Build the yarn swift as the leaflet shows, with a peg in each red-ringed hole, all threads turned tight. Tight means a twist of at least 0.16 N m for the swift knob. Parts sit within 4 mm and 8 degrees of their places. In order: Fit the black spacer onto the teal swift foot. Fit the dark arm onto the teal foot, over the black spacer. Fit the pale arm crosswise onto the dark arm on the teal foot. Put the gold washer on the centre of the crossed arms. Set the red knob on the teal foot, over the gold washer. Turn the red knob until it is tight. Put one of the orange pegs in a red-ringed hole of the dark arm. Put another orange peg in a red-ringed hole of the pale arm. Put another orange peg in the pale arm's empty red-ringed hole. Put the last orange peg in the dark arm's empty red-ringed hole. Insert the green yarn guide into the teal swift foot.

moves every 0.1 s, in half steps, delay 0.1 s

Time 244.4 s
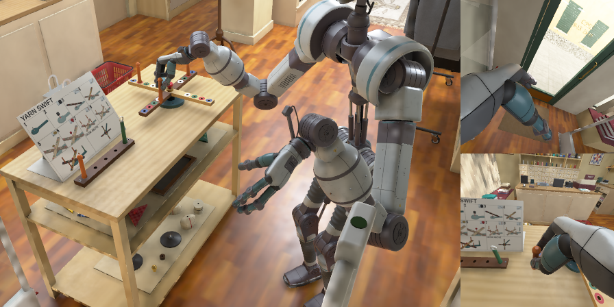C537 R432735684466588468425496567003t522539653i525570655m508555579e548767718 L511700479418557512507489599119t521514652i530370654m506370654e624761497

R575506591
R575512589
R576514587
R576518587
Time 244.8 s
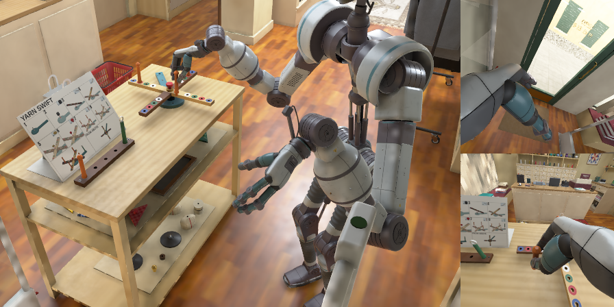C537 R447737702467589468425496566003t522539653i525570655m508555579e566769726 L511700479418557512507489599119t521514652i530370654m506370654e623761497

R576524587e602506521
R572532584
R571538580502498499500
R560548569
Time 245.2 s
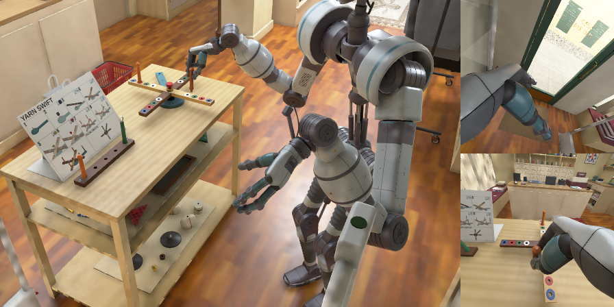C537 R462743719467589468425496566003t522539653i525570655m508555579e588771728 L511700479418557511507489599119t521514652i530370654m506370654e624761497

R548554554
R527552531
R511544511
R501526502
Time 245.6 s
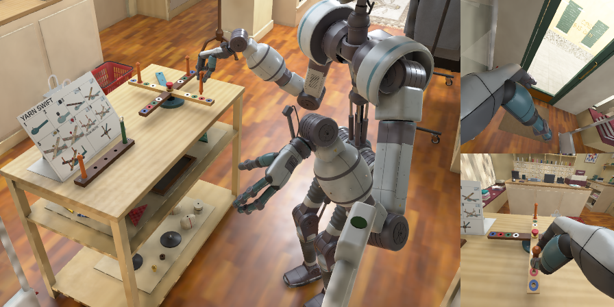C537 R469753727467589468425496566003t522539653i525570655m508555579e601773725 L511700479418557511507490599119t521514652i530370654m506370654e623761497

hold
hold
hold
Rt505516496
R499500498
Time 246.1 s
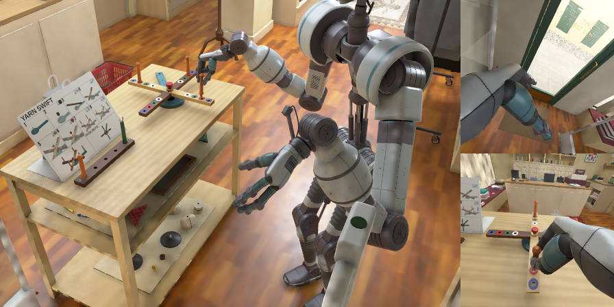C537 R469754727467589468425496566003t522539653i525570655m508555579e602773724 L511700479418557511506490599119t521514652i530370654m506370654e623761497

hold
hold
R502498499
hold
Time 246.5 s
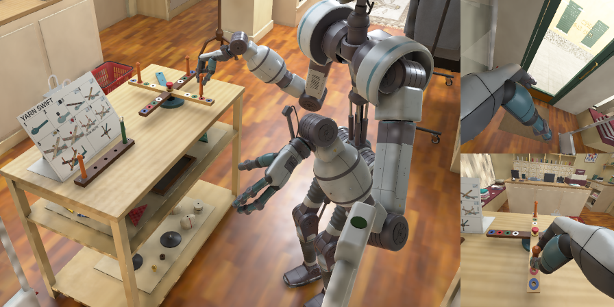C537 R468754727467589468425496566003t524539653i525570655m508555579e602773724 L511700479418557511506490599119t521514652i530370654m506370654e623761497

hold
R498504501499500498500
R496506501499500496500
R497506503498500494500
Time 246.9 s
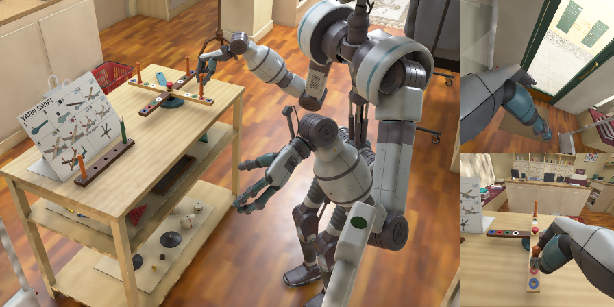C537 R468754727468589468425497566003t524539653i525570655m508555579e601773724 L511700479418557511506490599119t521514652i530370654m506370654e623761497

R499504503
Rt502516495i501485495
hold
hold
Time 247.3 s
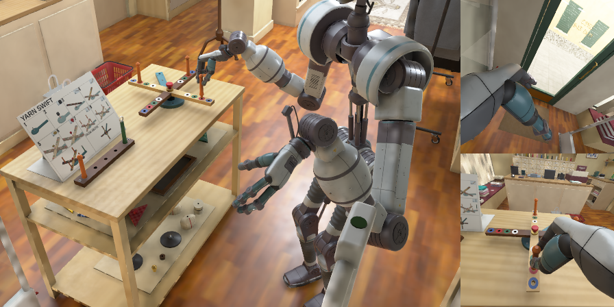C537 R468755727470589467425499566003t523540653i524570655m508555579e600772725 L511700479418557511506490599119t521514652i530370654m506370654e623761497

R499502498501500497500
R499504498
R499508498
R502510499
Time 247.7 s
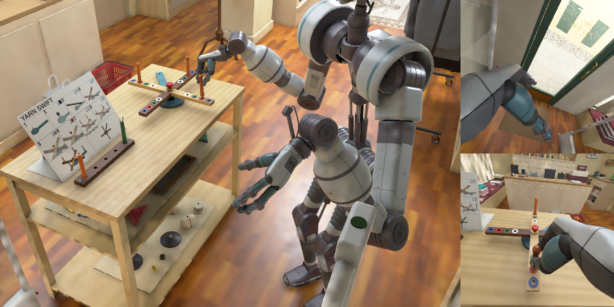C537 R468756727471590468425499566003t523540653i524570655m508555579e600772725 L511700479418557511506490599119t521514652i530370654m506370654e623761497

R504512499501500504500
R507514497503500507500
R509516496505500507500
R507514495505500507500
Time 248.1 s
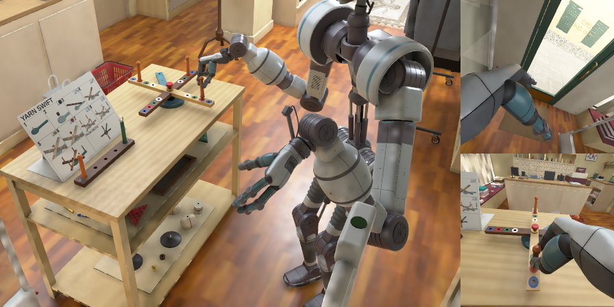C537 R469758726468589469425496566003t523540653i524570655m508555579e605773722 L511700479418557511507490599119t521514652i530370654m506370654e623761497

R503512497502500506500
R504512499501500504500
Rt501515495
hold
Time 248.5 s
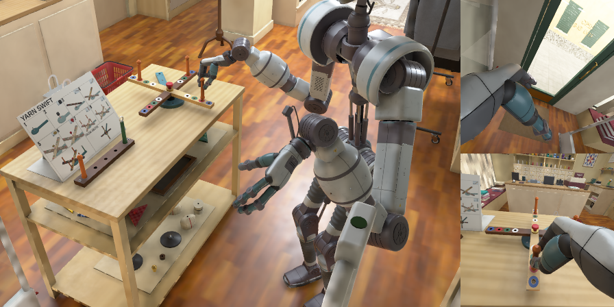C537 R470759726465589470425492566002t524540653i524570655m508555579e607774720 L511700479418557511507489599119t521514652i530370654m506370654e623761497

hold
R494498502499500496500
R493488505497500493500
R491480505495500493500t500514496i503483494
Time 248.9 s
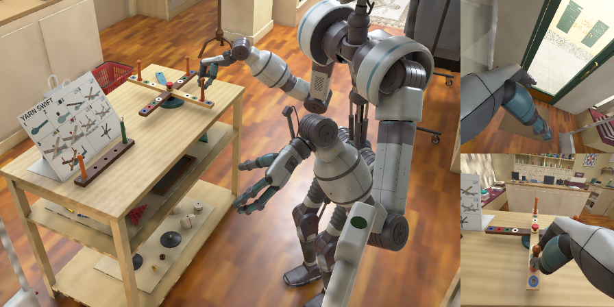C537 R470759726466589470425493566002t523540653i524571655m508555579e607774720 L511700479418557511506489599119t521514652i530370654m506370654e623761497

R493476505495500493500
R494478502498500494500
R494482502499500496500
R496490501499500496500
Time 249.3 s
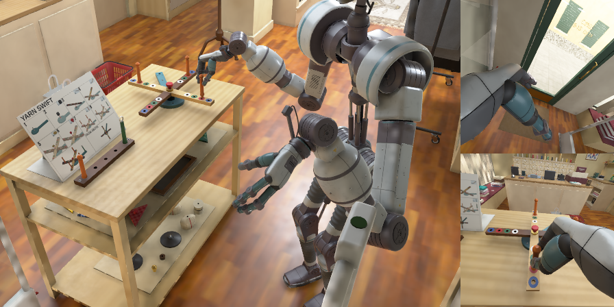C537 R469755727470590468425498566002t523540653i524570655m508555579e601772725 L511700479418557511506490599119t521514652i530370654m506370654e623761497

R498496501499500498500
hold
hold
R501504497503500501500
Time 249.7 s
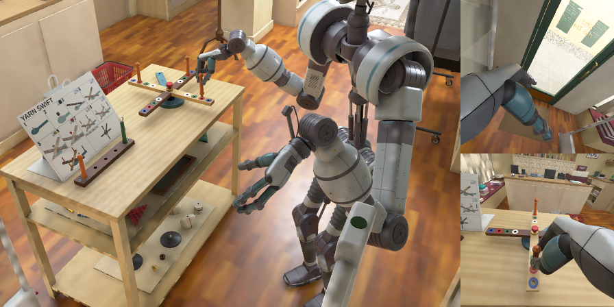C537 R468754727471590468425499566002t523540653i524570655m508555579e599772726 L511700479418557511506490599119t521514652i530370654m506370654e623761497

R499510498503500503500
R500510500
R501504502501500502500
hold
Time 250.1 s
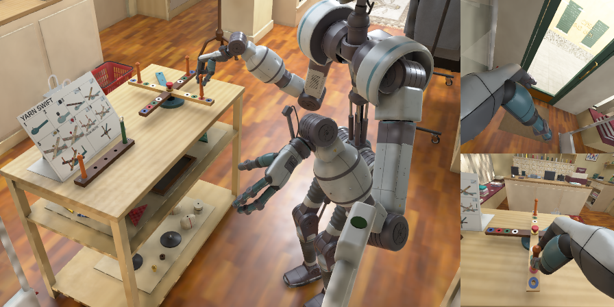C537 R468755727469590469425497566002t523540653i524570655m508555579e600772725 L511700479418557511506490599119t521514652i530370654m506370654e623761497

R500500500
hold
R497502499498500501500
R498504501
R500508500499500503500
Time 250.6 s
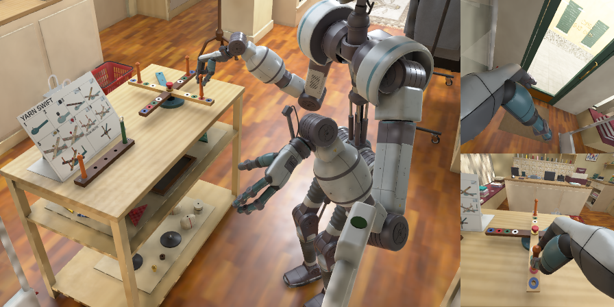C537 R468755727469590468425497566002t523540653i524570655m508555579e601773724 L511700479418557511506490599119t521514652i530370654m506370654e623761497

R500510500
R504514499501500504500
R507514497502500506500t500514496
R509516496503500507500
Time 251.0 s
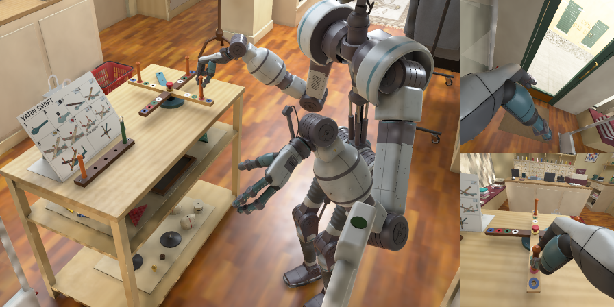C537 R468758727467589469425495566002t523540653i524570655m508555579e603773723 L511700479418557511506490599119t521514652i530370654m506370654e623761497

R507514495503500507500
R505512496502500506500
R502510499503500503500
hold
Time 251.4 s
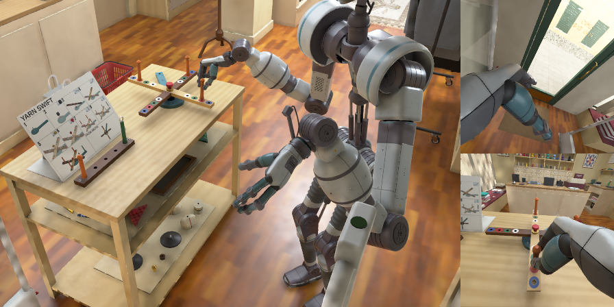C537 R469760726463588471425490565002t522540653i524570655m508555579e608775718 L511700479418557511506490599119t521514652i530370654m506370654e623761497

R500506500500500500500
hold
hold
R498506501t501515496i503482493
R498512501t501516496i503481493
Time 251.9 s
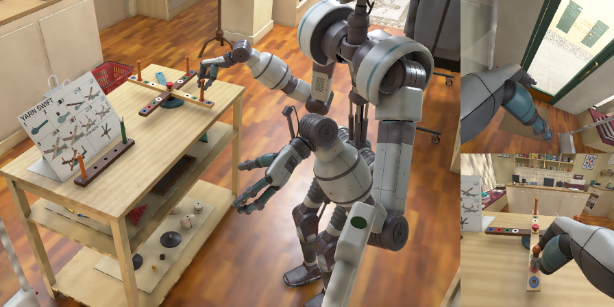C537 R469760726463588471425490565002t522540653i524570655m508555579e609775718 L511700479418557511506489599119t521514652i530370654m506370654e623761497

R498514501t501516495
R498516501t501517495
R498516501
R498516501
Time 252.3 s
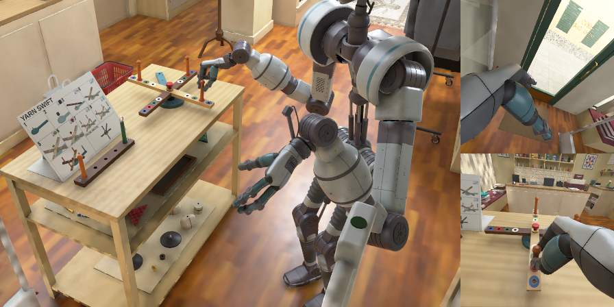C537 R469763726463588471425490565002t522540653i524570655m508555579e610775717 L511700479418557511506489599119t521514652i530370654m506370654e623761497

hold
hold
R498500501499500498500
R496492501498500494500
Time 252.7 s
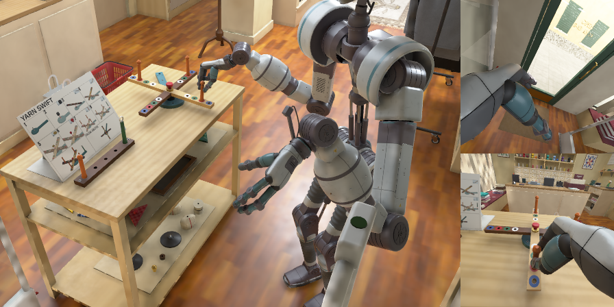C537 R469763726463588471425490565002t522540653i524570655m508555579e610775717 L511700479418557511506489599119t521514652i530370654m506370654e624761497

R493488503497500493500
R491486504495500493500
R494488502497502493500
R494490500498502494500
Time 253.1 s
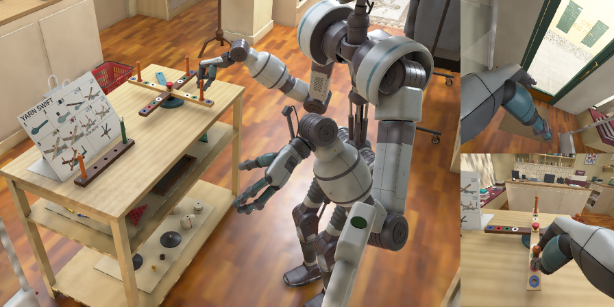C537 R468761726466589469425494566002t521540653i524570655m508555579e606774720 L511700479418557511506490599119t521514652i530370654m506370654e623761497

R495492498e489496511
R497496499e497496508
Re501498504
hold
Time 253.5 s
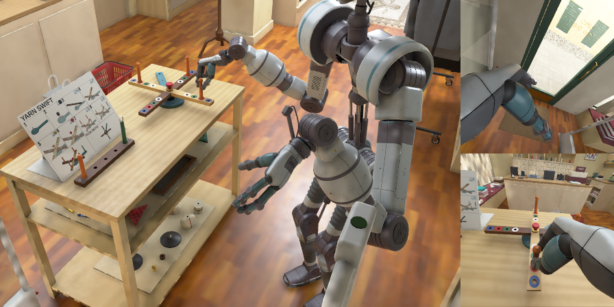C537 R468760726468589468425497566002t521540653i524570655m508555579e603774722 L511700479418557511506490599119t521514652i530370654m506370654e624761497

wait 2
R500502500t501513497i502485495
R500504500t501504499i501495499
Rt500499500i500501500
hold
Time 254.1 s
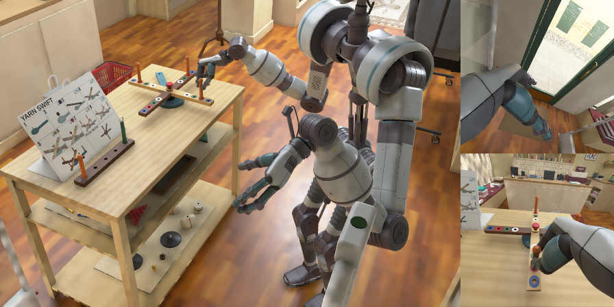C537 R468760726468589468425497566004t521539653i524571656m508555579e603774722 L511700479418557511506490599119t521514652i530370654m506370654e624761497

Ri500501500
Rt500499500
Rt500497500i499503500
Rt500493500i499509499m500499503
R500498500t500491500i498513499m500500505
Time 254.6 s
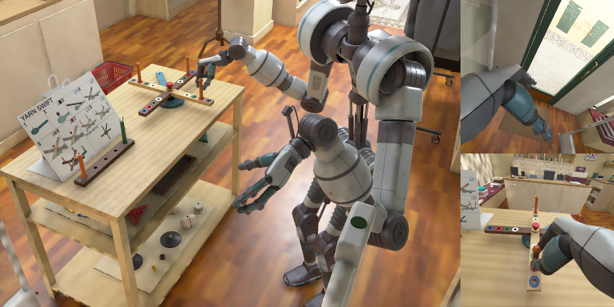C537 R468760726468589468425497566008t521536653i524574656m508555579e603774722 L511700479418557511506490599119t521514652i530370654m506370654e624761497

R503494501t500490500i498513499m500497507
R507480508t500494500m500499508
R514464514t501498500i500503500m500501505
R517444517t501501500m500502505
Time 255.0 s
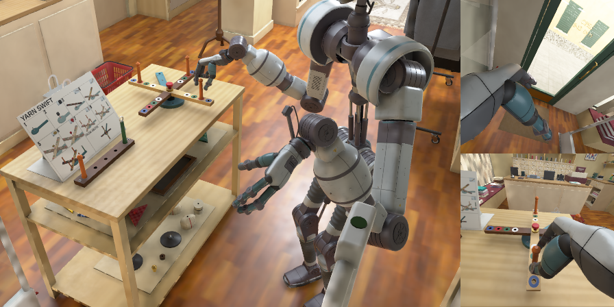C537 R468759727468589468425497566023t521526653i522587655m509553587e603773722 L511700479418557511506490599119t521514652i530370654m506370654e624761497

R514432508t500503500m500500503
R492422479m500500503
R466422451500502500500m500500502
R446432426
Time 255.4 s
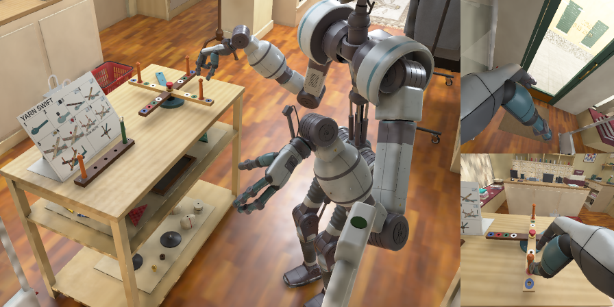C537 R470746728468589468425497566022t521528653i523588655m509554591e598771728 L511700479418557511507490599119t521514652i530370654m506370654e624761497

R436448415e392482520
R432460410e395482512
R432470410e397484500
R431478409498500501500e401486486
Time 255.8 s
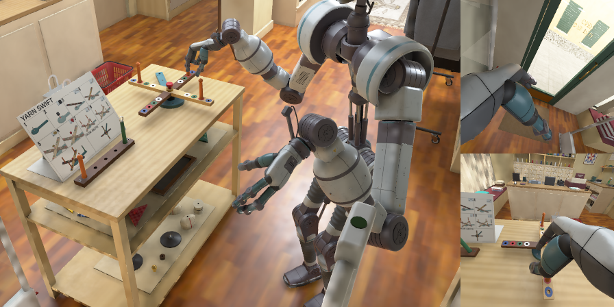C537 R456733709468589469426497567022t521529653i523588655m509554593e571766731 L510700479418557511506490599119t521514652i530370654m506370654e623761497

R428490407e407488480
R427496408
R427502408
R428508407
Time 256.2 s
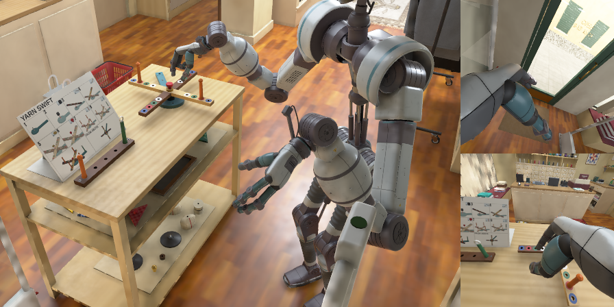C537 R444731693468589469426497567022t521529653i523588655m509554593e556764728 L511700479419557511506490599119t521514652i530370654m506370654e624761497

R428512407
R429518409
R427520410499500503500e441496445
R427524410e445496444
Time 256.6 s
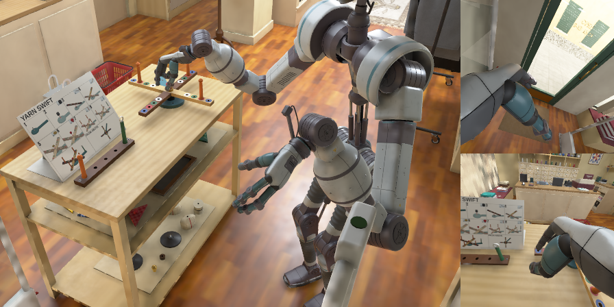C537 R427734672468589469426497567022t521529653i523588655m509554593e537763715 L511700479419557511506490599119t521514652i530370654m506370654e623761497

R429524409
R429526409
R428526412
R428526412
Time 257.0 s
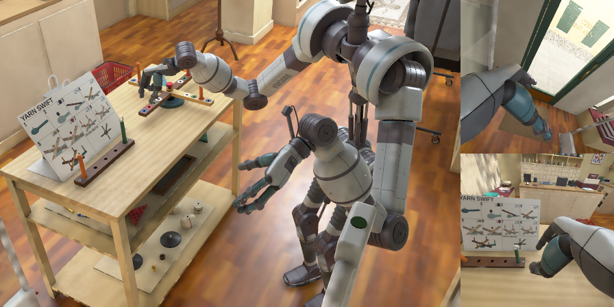C537 R414738656468589469426497567022t521529653i523588655m509554593e529762705 L511700479419557511506490599119t521514652i530370654m506370654e623761497

R430526411e455490432
R429526409e457486431
R427526410e458484428
R427524410e458480424
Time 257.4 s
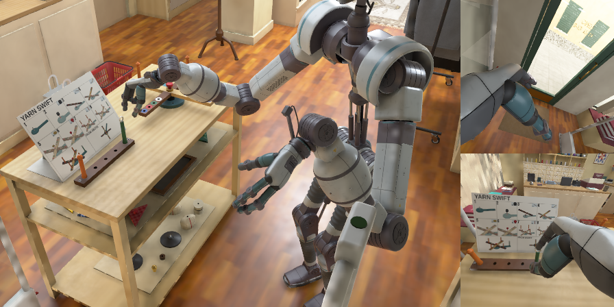C537 R398744636467589469426497567021t521529653i523588655m509554593e516758687 L511700479419557511506490599119t521514652i530370654m506370654e623761497

R427526410
R427526410
R428526412499500503500
R430530411
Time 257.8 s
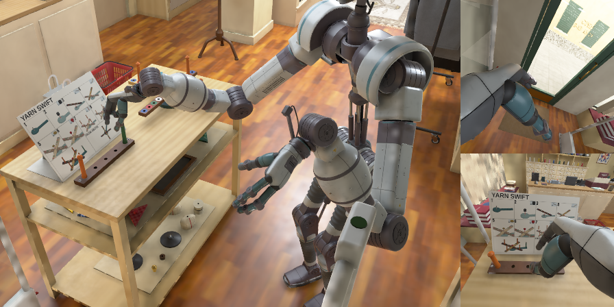C537 R383748617468589468426497567021t521529653i523588655m509554593e507752670 L511700479418557511506490599119t521514652i530370654m506370654e623761497

R431534413e466462427
R436540422
R443546434
R458552452
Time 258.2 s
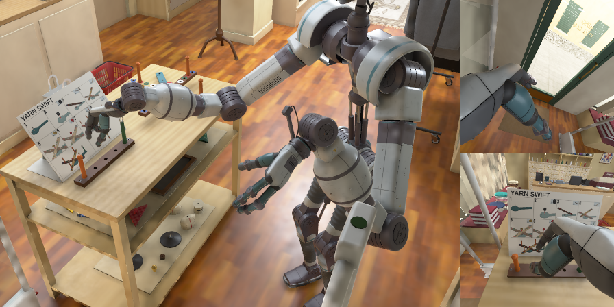C537 R370754602467589469426497567021t521529653i523588655m509554593e501746659 L511700479418557511506490599119t521514652i530370654m506370654e623761497

R473550468
R479550478
R482548481
R483542483
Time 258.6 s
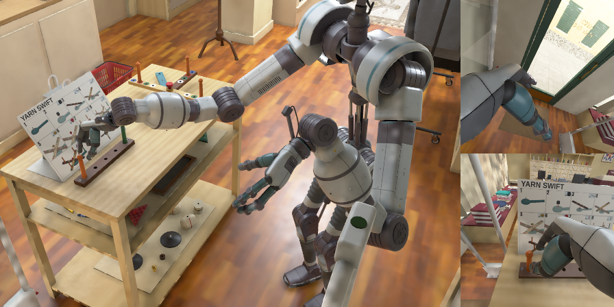C537 R362764594467589468426497568021t521529653i523588655m509554593e499741650 L511700479418557511506490599119t521514652i530370654m506370654e623761497

R486536486
R490520491
hold
hold
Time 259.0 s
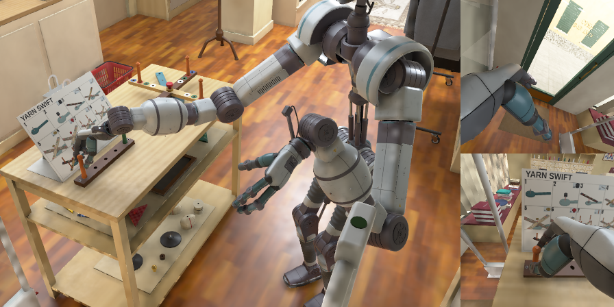C537 R360770592467589468426497568021t521529653i523588655m509554593e498740647 L511700479418557511506490599119t521514652i530370654m506370654e623761497

R502500499
Rt500501500i500498500
R500502500t500504500i500495500
hold
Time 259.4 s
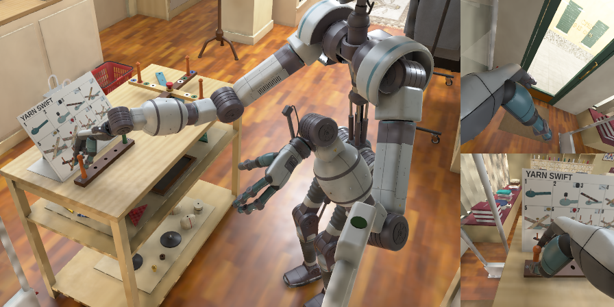C537 R360770591466589468426497568021t521529653i523587655m509554593e499740647 L511700479418557511506490599119t521514652i530370654m506370654e623761497

Rt500504500i500495500
Rt500504500i500495500
Rt500504500i501495500
Rt500504500i501495500
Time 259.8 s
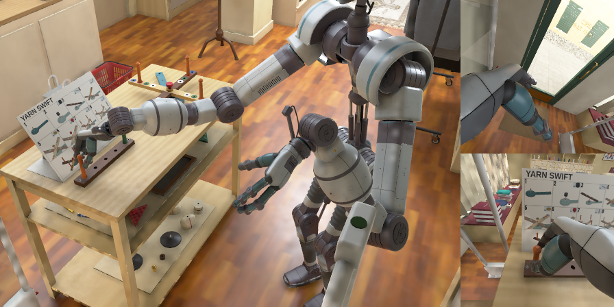C537 R360770592466589468426497568013t521534653i523581655m509554593e499740647 L511700479418557511506490599119t521514652i530370654m506370654e623761497

Rt500504500i501495500
Rt500504500i500495500
Rt500504500i500495500
Rt500504500i501495500
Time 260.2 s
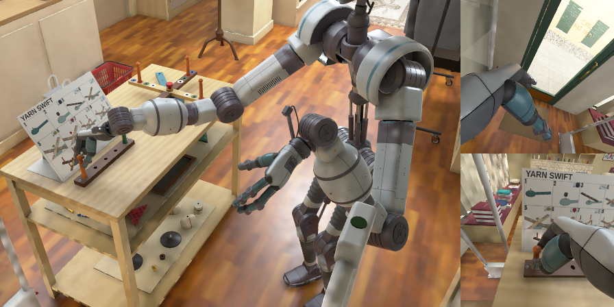C537 R360770592466589468426497568005t522539653i524574655m509554593e499740647 L511700479418557511506490599119t521514652i530370654m506370654e623761497

Rt500501499i500497499
Rt500507498i501492497m500500498
Rt501513496i502488495m500499496
R500496500t501515495i502487495
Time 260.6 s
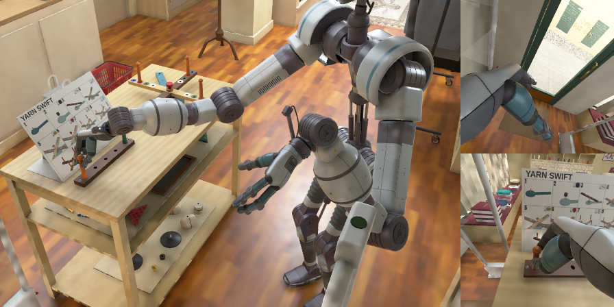C537 R360770592466589468426497568003t521540653i524572655m509554592e499740647 L511700479418557511506490599119t521514652i530370654m506370654e623761497

R500482500t502515496i502487496m500500496
R500464500m500500496
R501446502m500500496
R504436511500502500500m500500496e489488511
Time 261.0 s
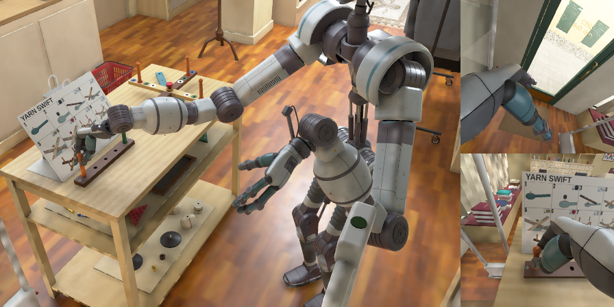C537 R360766592466589468426497568001t521541653i524572655m509554586e498739647 L511700479418557511507490599119t521514652i530370654m506370654e623761497

R511428534500508500500e492496524
R518426559500512500500m500500496e496504536
R524434581500514500500
R528442590500514500500m500501497
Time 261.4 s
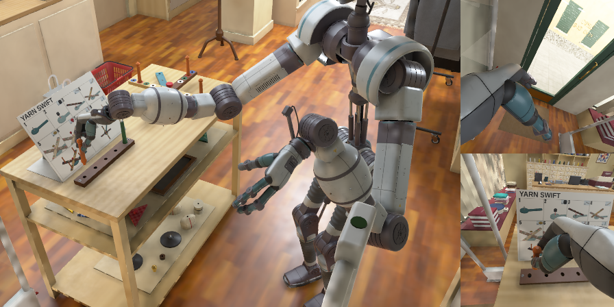C537 R363751600464588470430496572001t521541653i524572655m509554582e497740654 L511700479418557511507489599119t521514652i530370654m506370654e624761497

R529454600500516500500
R532464601500516500500
R533468603500514500500t503514496m500501499
R533472603499514498500e513518563
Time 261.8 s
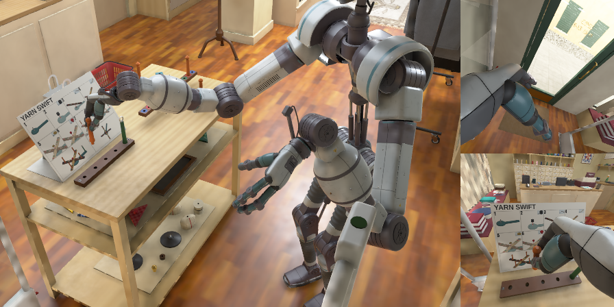C537 R368743617461588473438496578002t521541653i524572655m509555580e499743662 L511700479418557511507489599119t521514652i530370654m506370654e624761497

R533476605499514498500e513514563
R534478607499514498500e517514562
R536480606500514500500e520516559
R538484605502514499500e521516561
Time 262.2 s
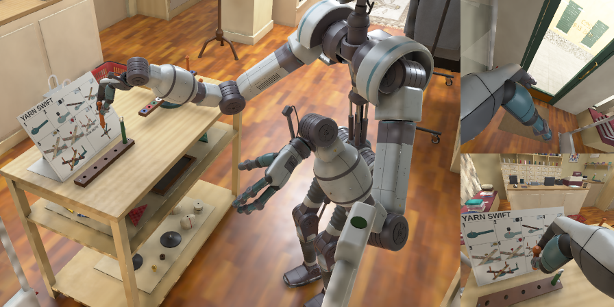C537 R376736641458588476446497584002t521541653i524572655m509556579e504748678 L511700479418557511507490599119t521514652i530370654m506370654e624761497

R540490605501514497500e523516562
R542490606501514497500
R544494605501512497500
R546500604501512497500
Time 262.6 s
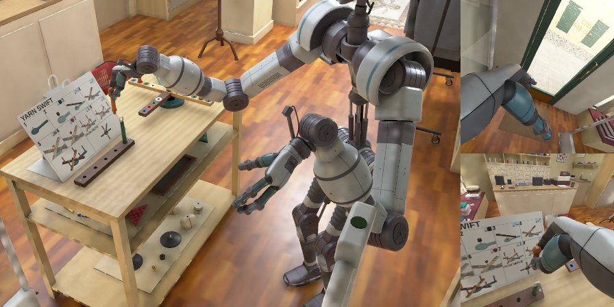C537 R383734659456588480453497588002t521541653i524572655m509556579e508751687 L511700479418557511507489599119t521514652i530370654m506370654e623761497

R549504601500510500500
R553508600502510499500e546518566
R554516597501510497500e551518566
R556520596501510497500e553518561
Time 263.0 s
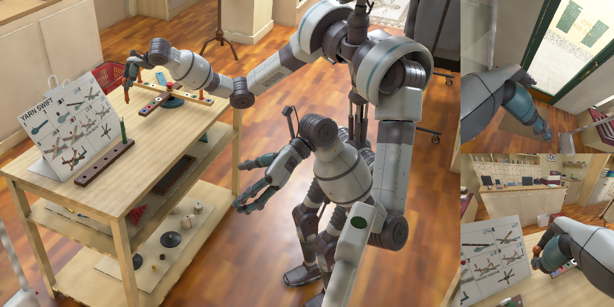C537 R393735680455588484460497591002t521541653i524572655m509556579e516755699 L511700479418557512507489599119t521514652i530370654m506370654e623761497

R556534592501508497500e561524554
R554542585501508497500e566526550
R544554565501508497500e563526536
R532562546e555526522
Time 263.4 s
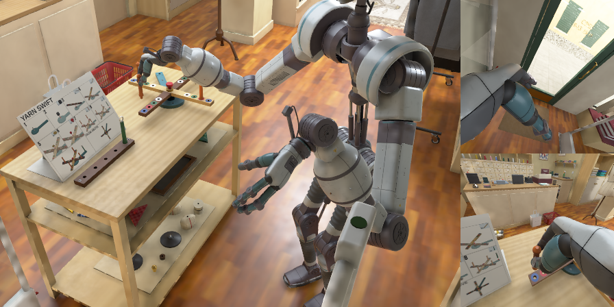C537 R404741699455588486465497594002t521541653i524572655m509556579e529759711 L511700479418557511507489599119t521514652i530370654m506370654e624761497

R517558523500504500500e542522510
R507546508
R500522500
hold
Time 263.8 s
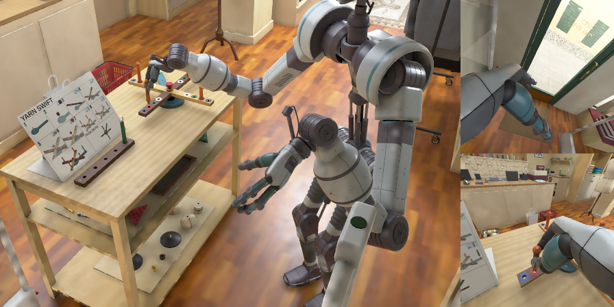C537 R408753705455588487468497595002t521541653i524572655m509556579e538764714 L511700479418557511507490599119t521514652i530370654m506370654e623761497

R500500500502500499500
hold
hold
R498504501498500501500
